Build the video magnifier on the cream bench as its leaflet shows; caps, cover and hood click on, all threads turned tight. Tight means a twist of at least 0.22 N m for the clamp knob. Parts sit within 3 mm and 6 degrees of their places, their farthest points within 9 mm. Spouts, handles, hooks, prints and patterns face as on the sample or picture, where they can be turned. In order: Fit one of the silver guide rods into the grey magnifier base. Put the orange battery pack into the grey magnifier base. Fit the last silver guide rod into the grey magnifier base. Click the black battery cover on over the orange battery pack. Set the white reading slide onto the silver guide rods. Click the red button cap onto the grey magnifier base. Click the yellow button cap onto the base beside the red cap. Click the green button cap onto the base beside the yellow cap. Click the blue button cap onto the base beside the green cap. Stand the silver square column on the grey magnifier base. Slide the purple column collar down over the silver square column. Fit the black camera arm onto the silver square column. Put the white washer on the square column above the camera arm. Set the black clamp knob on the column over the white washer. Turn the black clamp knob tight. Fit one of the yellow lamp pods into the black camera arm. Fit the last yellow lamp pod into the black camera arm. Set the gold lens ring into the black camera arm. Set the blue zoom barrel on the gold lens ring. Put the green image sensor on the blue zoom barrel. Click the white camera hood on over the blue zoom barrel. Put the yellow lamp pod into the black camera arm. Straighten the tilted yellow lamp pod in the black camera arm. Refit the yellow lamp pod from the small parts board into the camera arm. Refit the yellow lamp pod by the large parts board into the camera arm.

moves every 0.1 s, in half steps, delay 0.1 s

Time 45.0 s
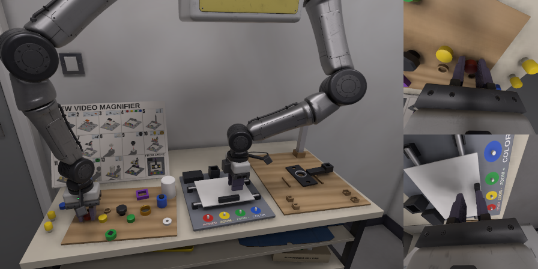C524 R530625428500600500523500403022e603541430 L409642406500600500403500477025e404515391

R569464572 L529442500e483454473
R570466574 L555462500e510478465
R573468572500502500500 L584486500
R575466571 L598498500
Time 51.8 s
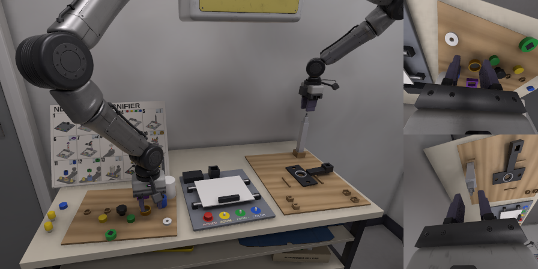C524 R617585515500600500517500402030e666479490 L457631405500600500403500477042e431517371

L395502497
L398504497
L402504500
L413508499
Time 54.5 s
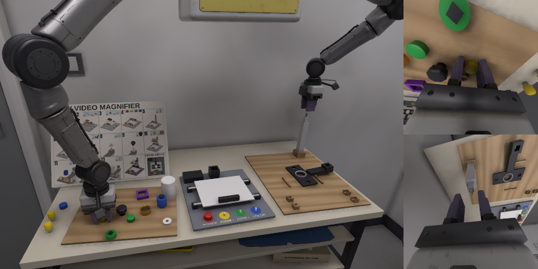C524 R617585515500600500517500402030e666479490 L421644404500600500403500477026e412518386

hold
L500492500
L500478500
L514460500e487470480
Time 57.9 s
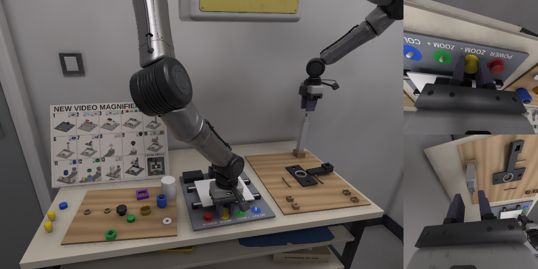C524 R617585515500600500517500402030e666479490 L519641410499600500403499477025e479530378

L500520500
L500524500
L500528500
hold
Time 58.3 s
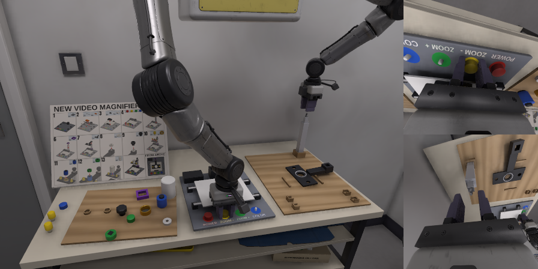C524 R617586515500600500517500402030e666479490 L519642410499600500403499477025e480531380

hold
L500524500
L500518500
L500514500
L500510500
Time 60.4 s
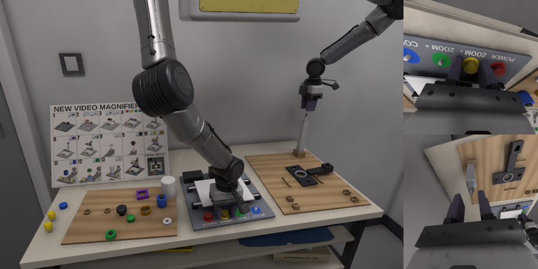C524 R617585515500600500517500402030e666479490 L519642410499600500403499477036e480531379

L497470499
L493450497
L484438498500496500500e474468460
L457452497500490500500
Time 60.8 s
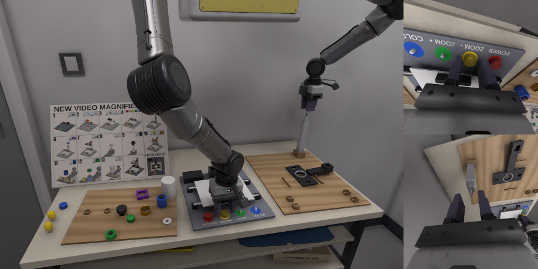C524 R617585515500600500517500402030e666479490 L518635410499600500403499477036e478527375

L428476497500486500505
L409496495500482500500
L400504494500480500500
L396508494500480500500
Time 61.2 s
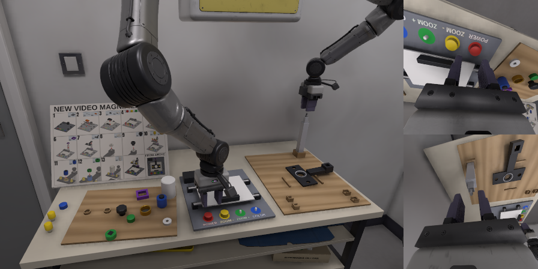C524 R617585515500600500517500402030e666479490 L504629409500600500406500467036e467522368

L393510493500480500500e429490494
L393510493500478500500e428490499
L396508494500478500500e433488500
L397508493500480500500e436486504
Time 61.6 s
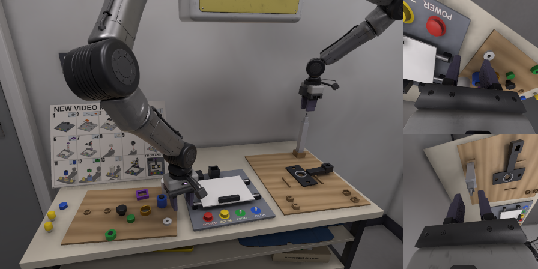C524 R617585515500600500517500402030e666479490 L481631407500600499412500452041e452520367

L396508491500480500500e437486506
L396508494500480500500e438486507
L400510494500480500500e441488512
L416512495500482500500e450492516
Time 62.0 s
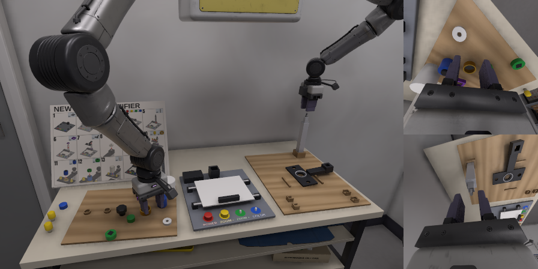C524 R617585515500600500517500402030e666479490 L458632405500600499421500439041e438516368

L433516496500486500500
L461520499
L484520498500498500500
L497512499
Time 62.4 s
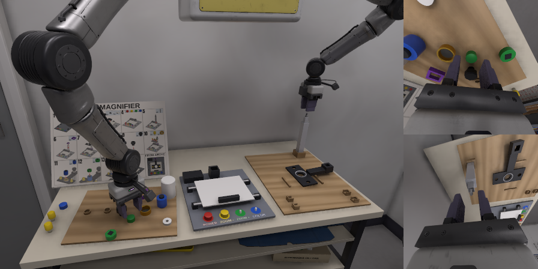C524 R617585515500600500517500402030e666479490 L443636405500600500427500431041e430516371

hold
hold
hold
hold
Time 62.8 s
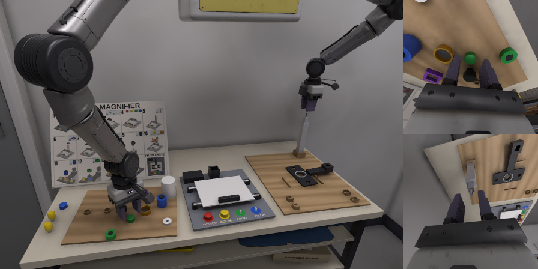C524 R617585515500600500517500402030e666479490 L443637405500600500428500431041e430517372

hold
L502514499501500502495
L503528501
L504530502
L501524502
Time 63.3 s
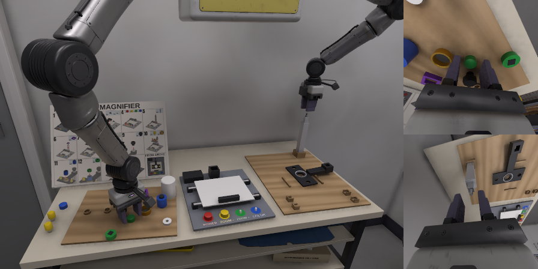C524 R617585515500600500517500402030e666479490 L443641405500600500427500431041e432519373

L500514500
L500504500
hold
L499500498500500500481
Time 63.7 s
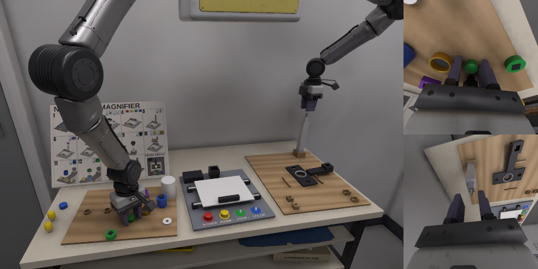C524 R617585515500600500517500402030e666479490 L444644405500600500428500431036e433522375

hold
L500500500
hold
L500498500
L502486499
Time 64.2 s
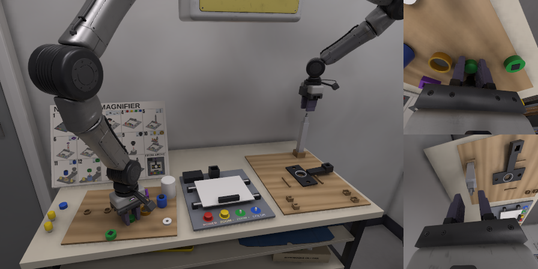C524 R617585515500600500517500402030e666479490 L443644405500600500428500431025e433522375

L504470499
L520454501500504500500
L544448505500508500500
L576464507500512500500
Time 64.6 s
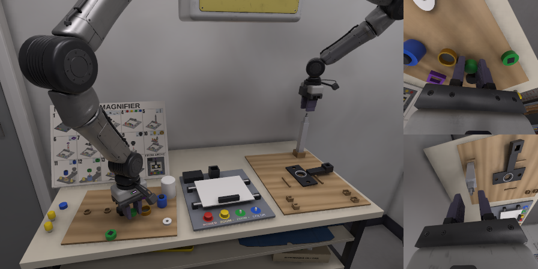C524 R617585515500600500517500402030e666479490 L447636405500600500426500433025e433518371

L599482509500516500500e554506484
L610490512500518500500e561514491
L608492511500518500500e565516493
L608492508500518500500e569514496
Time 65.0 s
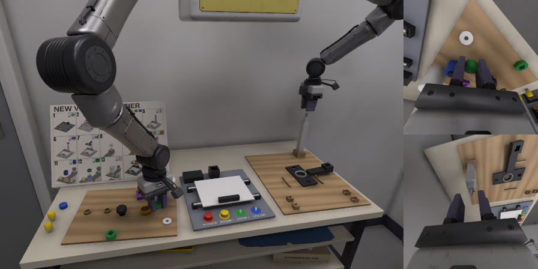C524 R617585515500600500517500402030e666479490 L468631407500600500418500442025e443517367

L608492508500518500500
L609490510500518500500
L608492511500518500500
L608492511500518500500
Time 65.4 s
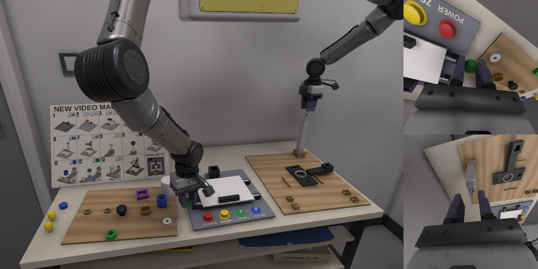C524 R617585515500600500517500402030e666479490 L492630409499600500411500454025e459520367

L608490511500518500500e564514513
L609490510499518498500
L605492510499518498500
R500500500 L599498509500516500500
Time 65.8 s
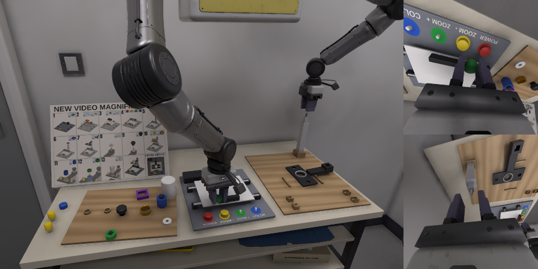C524 R617585515500600500517500402030e666479490 L516628411500600500406500467025e474523369

L586508508500514500500
L558530505500510500500
L528548503500506500500
L510544501
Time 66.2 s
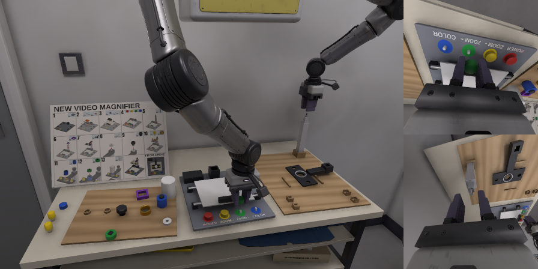C524 R617585515500600500517500402030e666479490 L532632413499600500403499476025e487526376

L503530501
L500514500
hold
L499500498
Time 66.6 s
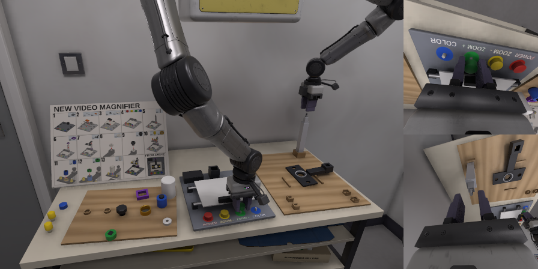C524 R617585515500600500517500402030e666479490 L532637413500600500403500476025e489530381

hold
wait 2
L499510498
L499518498
L500522500
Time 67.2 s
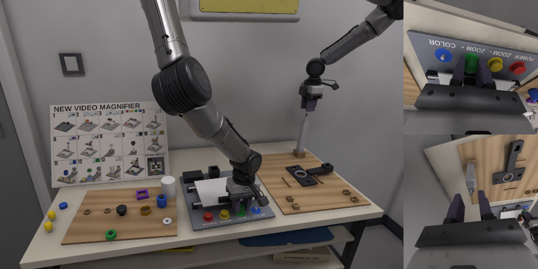C524 R617586515500600500517500402030e666479490 L532639413499600500403499477025e489530382

L500522500499500498500
L501522497
L499518498
L501524497
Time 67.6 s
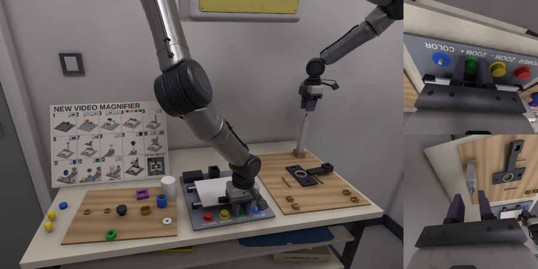C524 R617585515500600500517500402030e666479490 L532642413500600500403500476025e490532384

L501528497
hold
hold
L499524498
L499518498
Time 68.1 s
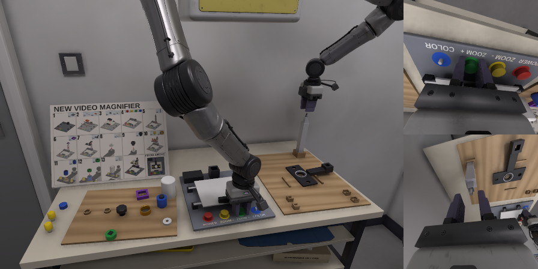C524 R617586515500600500517500402030e666479490 L532642413500600500403500476025e490532385

L501512497
L501510497
L501508497
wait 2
L499504498500500500511e493506507
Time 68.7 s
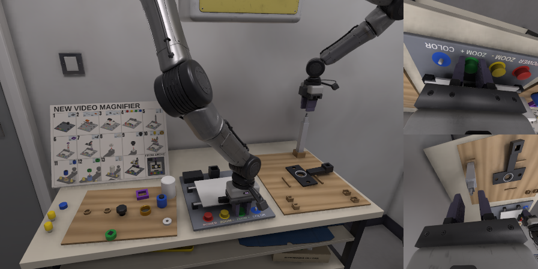C524 R617586515500600500517500402030e666479490 L532642413500600500403500476025e490532384

L500502500
hold
L500500500
hold
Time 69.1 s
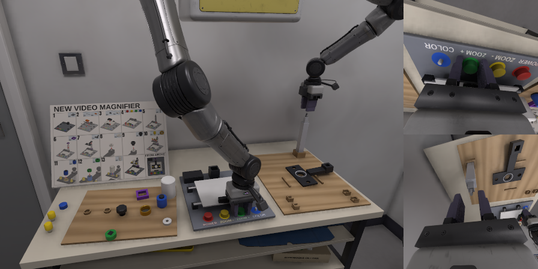C524 R617585515500600500517500402030e666479490 L532642413500600500403500476036e489533385

hold
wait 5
L500498500
L500486500
L500470500
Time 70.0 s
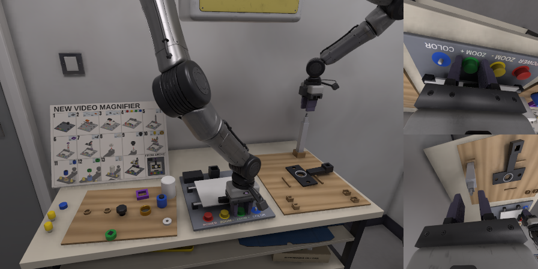C524 R617585515500600500517500402030e666479490 L532642413500600500403500476036e489532385

L499446498
L494428499
L474436500
L450456504
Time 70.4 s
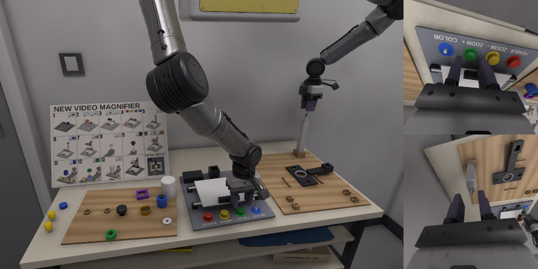C524 R617585515500600500517500402030e666479490 L532631413500600500403500476036e487527376

L422480505
L403500506500500500505
L393508505e418504491
L395508507e414504496
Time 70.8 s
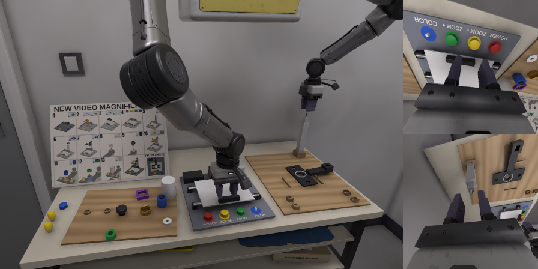C524 R617585515500600500517500402030e666479490 L517625414500600500403500476036e475523370

L396510506
L395510507
L395508507
L395508507
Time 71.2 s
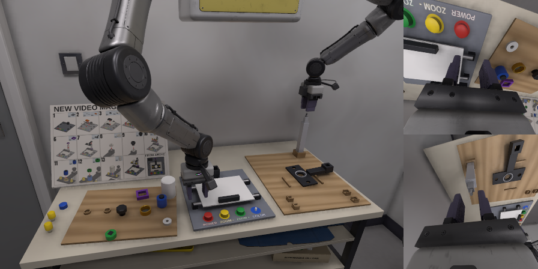C524 R617585515500600500517500402030e666479490 L493627415500600500403500476041e457523369

L396508506
L396508506
L396508506e418488520
L396510506
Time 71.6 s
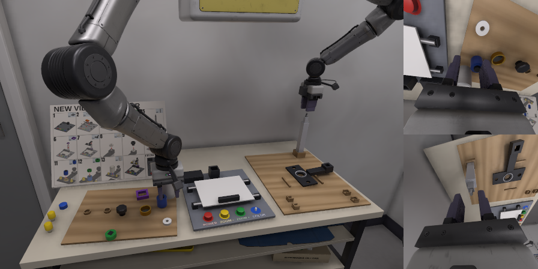C524 R617585515500600500517500402030e666479490 L470629416500600500403500476041e440521371

L396510506
L396508506
L396508506
L396508506
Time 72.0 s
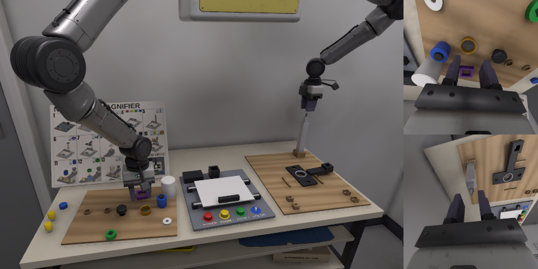C524 R617585515500600500517500402030e666479490 L447631418500600500403500476041e423518377

L396508506
L396508506
L396508506
L396508506
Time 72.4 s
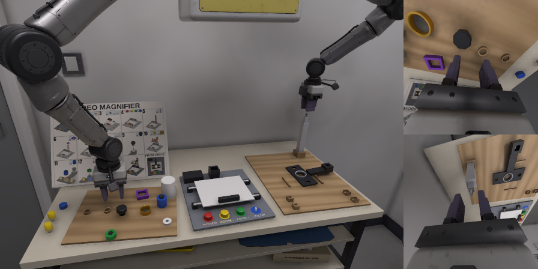C524 R617585515500600500517500402030e666479490 L424632419500600500403500476041e409513384

L398508505
L398508505
L399508506
L401508505
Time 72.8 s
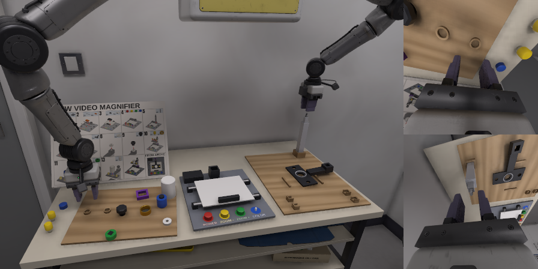C524 R617585515500600500517500402030e666479490 L401634420500600500403500476041e398510395

L415512505
L435516502
L462518501
L481518500
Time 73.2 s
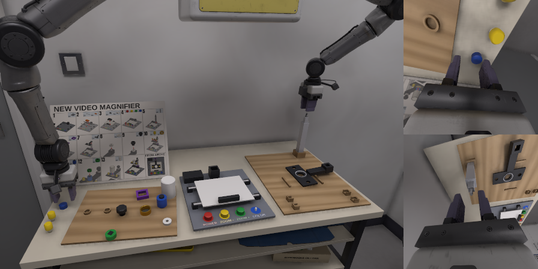C524 R617585515500600500517500402030e666479490 L383637421500600500403500476041e391510408

L496514501
hold
hold
hold
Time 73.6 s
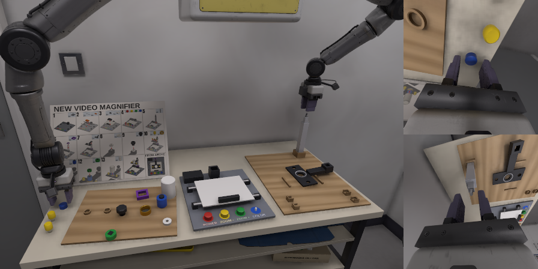C524 R617585515500600500517500402030e666479490 L380639421500600500403500476041e392513411

hold
L500514500
L499526498500502500500
L501530502
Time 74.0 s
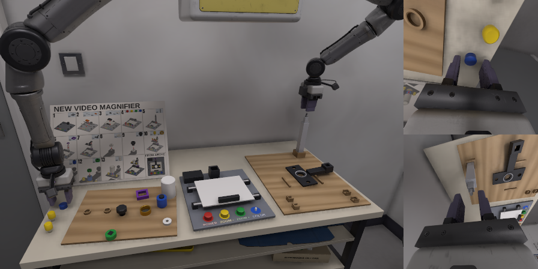C524 R617586515500600500517500402030e666479490 L380640421500600500403500476041e393514411

L500524500
L499512498
L499504498
hold
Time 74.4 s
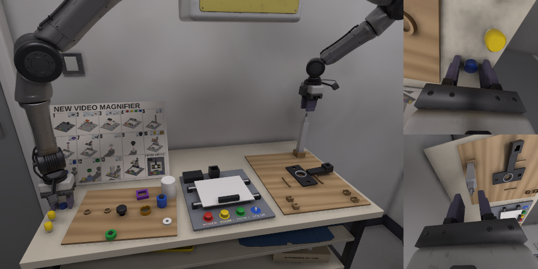C524 R617585515500600500517500402030e666479490 L380645421501600500403501477041e397520411

L498500501500500500476
hold
L500500500
hold
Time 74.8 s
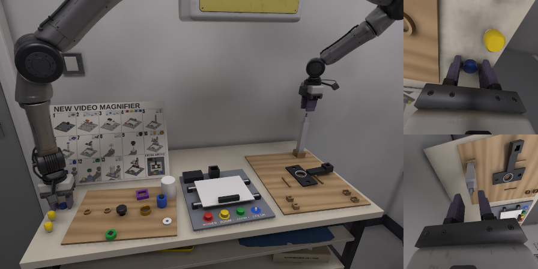C524 R617585515500600500517500402030e666479490 L380645421500600500403500477035e398520411

hold
hold
L500498500
L501488502501500502490e480482510
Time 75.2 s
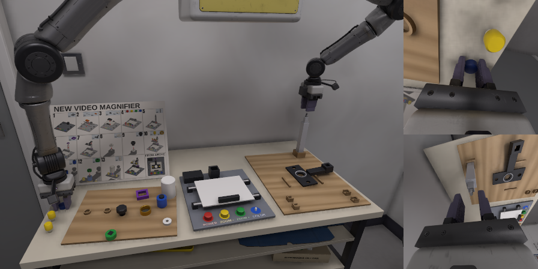C524 R617585515500600500517500402030e666479490 L380645421500600500403500477025e398520411

L504476499e467468512
L516476499e472468501
L536482496499500498500e489478483
L544486498
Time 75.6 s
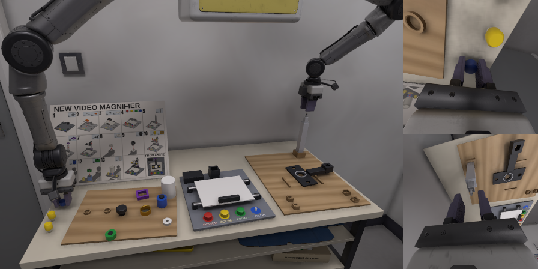C524 R617586515500600500517500402030e666479490 L382641421500600500403500477024e393515413

L547484498
L570482497
L595480495
L609484495
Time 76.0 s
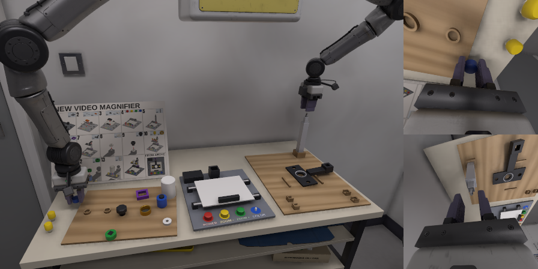C524 R617586515500600500517500402030e666479490 L396637420500600500403500477024e395512403

L608484497
L606484498
L608486497
L609488495
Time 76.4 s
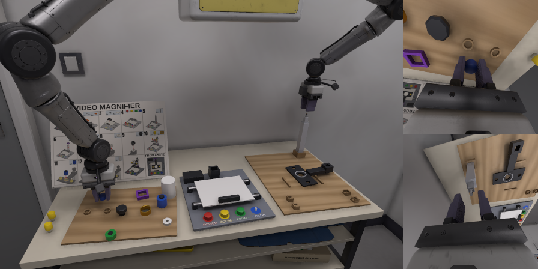C524 R617586515500600500517500402030e666479490 L420634420500600500403500477024e405513389

L609486495e550518467
L608486497e547518474
L608486497e555520474
L611486494e563520473
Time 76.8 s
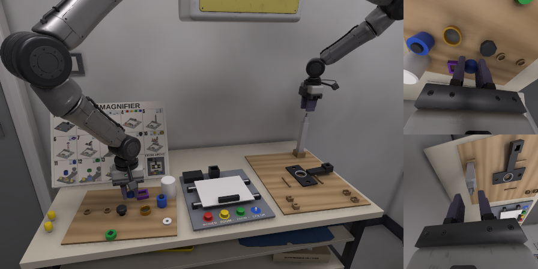C524 R617586515500600500517500402030e666479490 L444631419500600500403500477024e416517381

L611486494
L608486497
L608486497
L609486495
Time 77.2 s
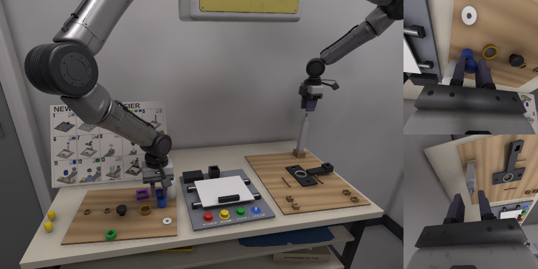C524 R617586515500600500517500402030e666479490 L468627418500600500403500477024e431521375

L609486495e578516485
L609486498e577514490
L609486498e581512492
L609486495e583508496
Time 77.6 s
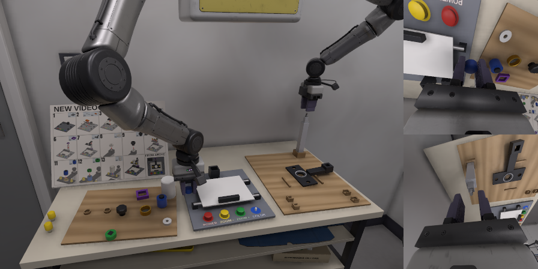C524 R617585515500600500517500402030e666479490 L492624417500600500403500477024e449524372

L608486494e584504497
L609486495e585502502
L609490495e584504507
L609496495e584504515
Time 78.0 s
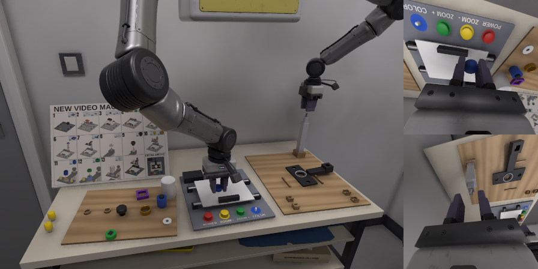C524 R617586515500600500517500402030e666479490 L516621416500600500403500477024e467525371

L607506495e583506525
L600526497e580514538
L589546497e572522551
L559558499e553528556
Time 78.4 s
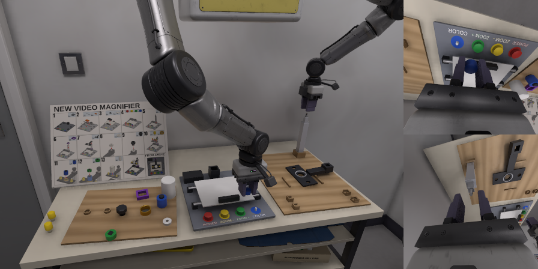C524 R617586515500600500517500402030e666479490 L539625415500600500403500477024e485527377

L532560498e532528553
L513546498e512526540
L504528499e500520526
L499514498e496510512
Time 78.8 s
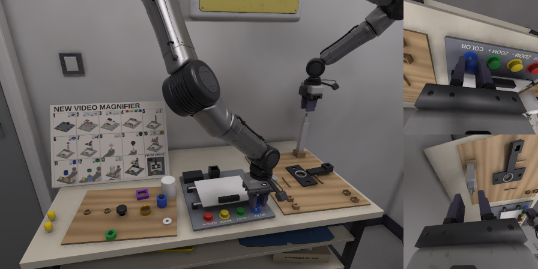C524 R617586515500600500517500402030e666479490 L546636415500600500403500477024e494533388

L497504499
hold
hold
hold
L499508503
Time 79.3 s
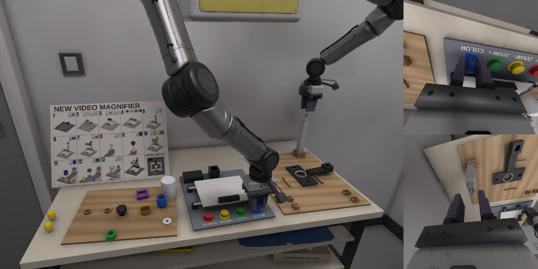C524 R617585515500600500517500402030e666479490 L546637415500600500403500477024e493534389

L499518506
L500522507
L501522502498500501500e500516526
L499520498e496516527
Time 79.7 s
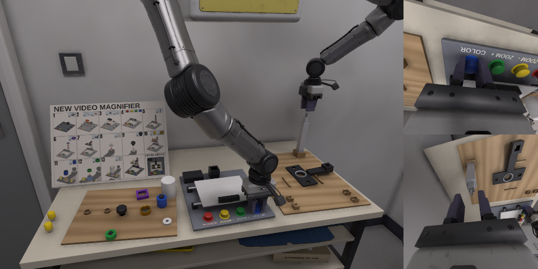C524 R617585515500600500517500402030e666479490 L546641416500600500403500477024e494536392

L499518498500500500500e495514522
L499522498e496514524
L499526498e499516527
hold
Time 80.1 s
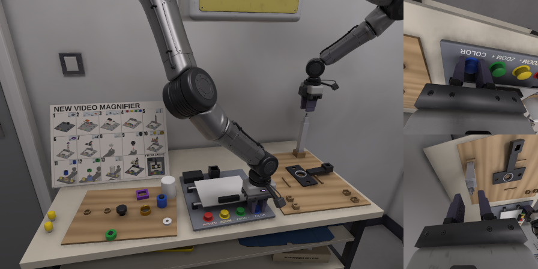C524 R617586515500600500517500402030e666479490 L546642416499600500403499477024e493538396

hold
L499522498
L499516498
L499512498
